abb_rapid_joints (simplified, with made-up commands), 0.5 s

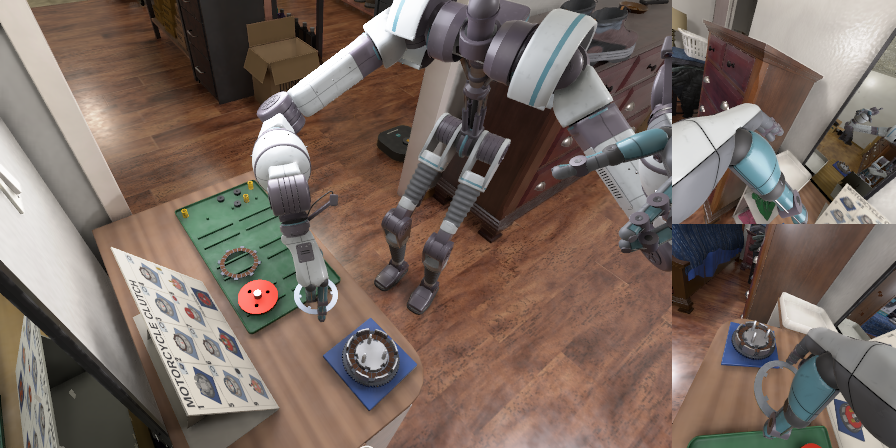R joints 80 28 -59 93 63 -65 0, 761 36 122, -6 5 -100, 59 81 0, 70, tips 21 -3 154, 21 120 156, 9 55 81. L joints 47 56 24 138 52 -91 94, 598 407 558, 67 -50 -54, -64 -76 -9, 119, tips 21 13 152, 30 -130 154, 6 -130 154. Torso joints 449. Base. Camera 1135 363 899, -54 -41 -73, -64 76 5
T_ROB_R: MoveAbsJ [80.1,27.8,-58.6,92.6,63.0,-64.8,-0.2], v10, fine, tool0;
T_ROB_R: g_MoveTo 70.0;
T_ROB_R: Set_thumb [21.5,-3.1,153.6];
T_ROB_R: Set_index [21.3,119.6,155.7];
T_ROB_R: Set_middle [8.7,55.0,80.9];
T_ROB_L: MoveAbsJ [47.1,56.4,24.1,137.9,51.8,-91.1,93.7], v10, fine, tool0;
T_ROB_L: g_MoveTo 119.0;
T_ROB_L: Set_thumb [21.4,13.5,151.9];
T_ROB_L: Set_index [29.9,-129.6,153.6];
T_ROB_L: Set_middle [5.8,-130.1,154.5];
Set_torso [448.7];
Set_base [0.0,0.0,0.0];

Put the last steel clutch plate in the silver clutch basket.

T_ROB_R: MoveAbsJ [83.3,15.5,-62.1,85.3,58.7,-65.0,3.2], v300, fine, tool0;
T_ROB_R: g_MoveTo 54.8;
T_ROB_R: Set_thumb [21.5,1.6,153.8];
T_ROB_R: Set_index [21.5,115.9,156.5];
T_ROB_R: Set_middle [8.7,55.1,81.0];
T_ROB_L: MoveAbsJ [47.1,56.4,24.2,137.9,51.9,-91.0,93.7], v10, fine, tool0;
